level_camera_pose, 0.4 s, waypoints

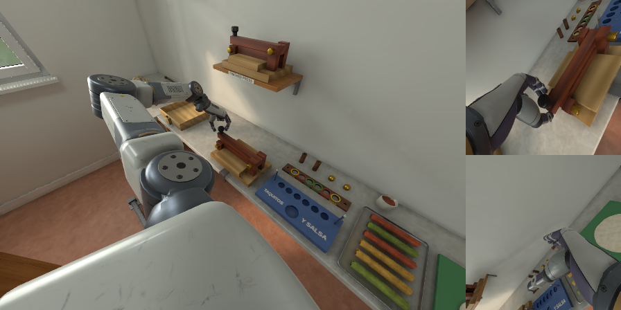R 493 265 -12, -21 9 97, 95 27 18, 96, tips 15 -12 123, 21 106 124, 4 106 125, -13 107 122, -28 104 102. L -65 486 660, 2 100 -4, -97 1 -23, 44, tips 15 -18 124, 24 -76 125, 6 -77 125, -10 -42 60, -22 -40 54. Base. Head 63 46. Camera 633, 0 72 69, 100 0 0
R623566247479509597595527518096t500500500i500500500m500500500r500500500l500500500 L484622415502600496403501477044t500500500i500500500m500500500r500500500l500500500 B500500500 E500500

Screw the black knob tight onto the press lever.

R624566247 L484621415504600499427502432044i500499500r500501505l500501505 E499500
